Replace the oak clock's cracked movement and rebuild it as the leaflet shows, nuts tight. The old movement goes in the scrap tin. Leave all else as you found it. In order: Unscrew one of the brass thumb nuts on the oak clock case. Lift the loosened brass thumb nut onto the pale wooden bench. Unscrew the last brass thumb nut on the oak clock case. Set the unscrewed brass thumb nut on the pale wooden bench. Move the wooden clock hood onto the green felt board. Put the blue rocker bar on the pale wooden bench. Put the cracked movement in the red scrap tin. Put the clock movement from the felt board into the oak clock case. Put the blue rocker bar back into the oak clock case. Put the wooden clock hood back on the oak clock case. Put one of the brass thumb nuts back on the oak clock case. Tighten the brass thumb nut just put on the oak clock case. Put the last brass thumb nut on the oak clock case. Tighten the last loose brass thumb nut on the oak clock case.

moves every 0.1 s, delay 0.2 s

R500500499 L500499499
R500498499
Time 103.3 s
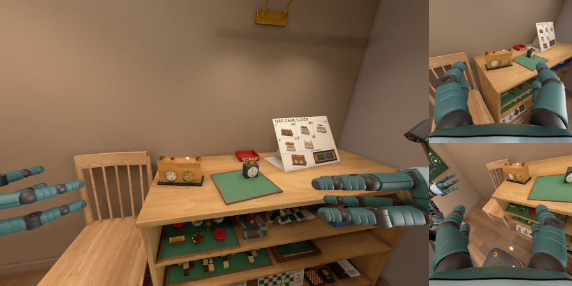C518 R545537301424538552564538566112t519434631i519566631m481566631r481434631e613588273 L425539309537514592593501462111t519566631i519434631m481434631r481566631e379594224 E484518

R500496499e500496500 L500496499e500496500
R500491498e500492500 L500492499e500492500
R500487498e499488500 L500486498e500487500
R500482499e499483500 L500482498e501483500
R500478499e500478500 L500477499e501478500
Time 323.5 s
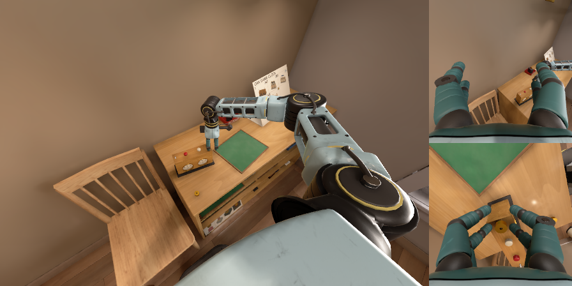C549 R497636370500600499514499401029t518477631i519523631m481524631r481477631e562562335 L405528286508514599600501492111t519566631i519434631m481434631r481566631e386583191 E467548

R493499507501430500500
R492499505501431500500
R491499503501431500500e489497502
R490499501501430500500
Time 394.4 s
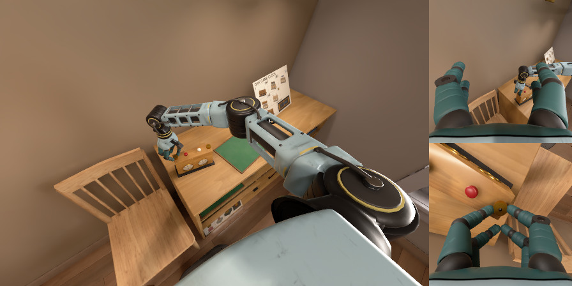C549 R450637356500600500443500418019t518482631i519518632m481507628r481492628e520563332 L405529286508514599600501492111t519566631i519434631m481434631r481566631e387584191 E467548

R500499497500479500500t500497500i500503500m500503500r500497500
R500499497500481500500t500495500i500505499m500505500r500495500
Rt500494500i500505499m500511502r500490502
Rt500497500i500503499m500511502r500489502
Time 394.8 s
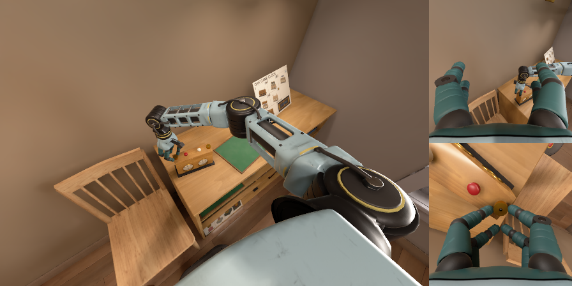C549 R449637355500600500455500411024t518480631i519520632m481509628r481490628e520563332 L405529286508514599600501492111t519566631i519434631m481434631r481566631e387584191 E467548

Rm500510502r500491502
Rr500494502
Rt501506500i500494500m500497501r500504501
Rt501512500i500488500m500490501r500509501
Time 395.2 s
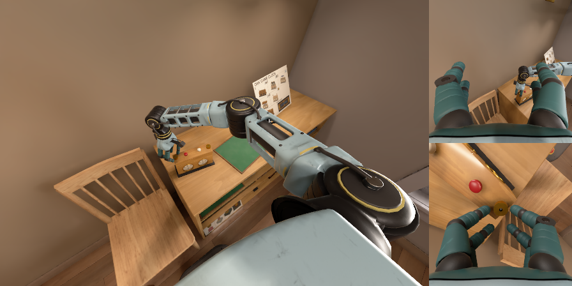C549 R449637355500600500460500408031t518476631i519524631m481520630r481480630e520563332 L405529286508514599600501492111t519566631i519434631m481434631r481566631e387584191 E467548

Rt500512500
Rt500506498i500491497m500491497r500509497
Rt500513493i500477489m500481490r500520490
Rt500521488i500466479m500472481r500529481
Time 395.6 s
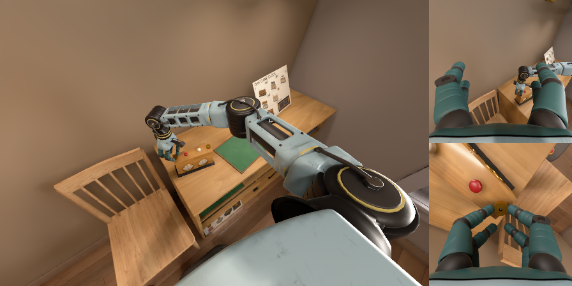C549 R449637355500600500460500408019t519483632i519519632m481513631r481487631e520563332 L405529286508514599600501492111t519566631i519434631m481434631r481566631e387584191 E467548

Ri500467481m500477484r500524484
R502499500500501500500t500522489i500465479m500477485r500523485
R502499500500504500500t500522488i500465478m500477484r500523484
R502499501500512500500
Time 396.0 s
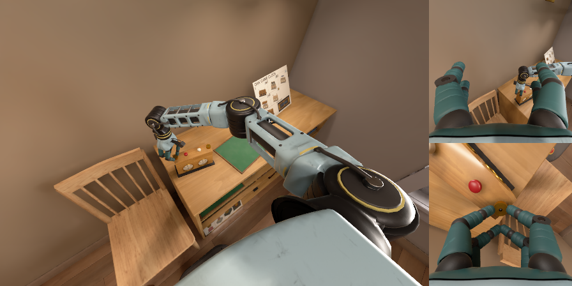C549 R449637355500600500460500408017t519484630i519517631m481505627r481495627e520563332 L405529286508514599600501492111t519566631i519434631m481434631r481566631e387584191 E467548

R503499502500520500500
R504499503500526500500
R504499504500528500500
R504499503500528500500
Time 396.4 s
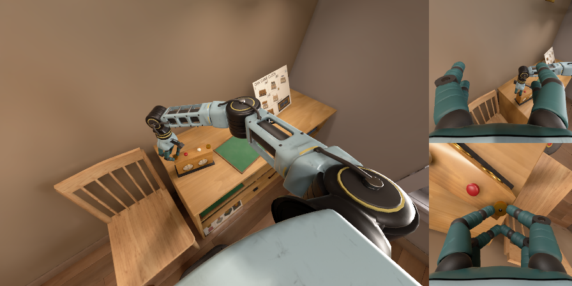C549 R449637355500600500450500413017t518484630i519517631m481505627r481495627e520563332 L405529286508514599600501492111t519566631i519434631m481434631r481566631e387584191 E467548

R505499503500528500500
R505499503501528500500
R505499502501527500500
R504499502500519500500
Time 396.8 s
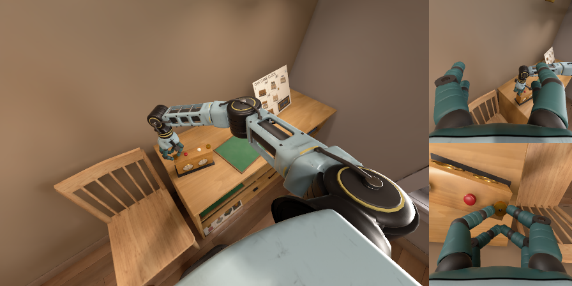C549 R451637357500600500422500438017t518484630i519517631m481505627r481495627e521564332 L405529286508514599600501492111t519566631i519434631m481434631r481566631e387584191 E467548

R503499500500510500500
hold
hold
R502499498500500500500
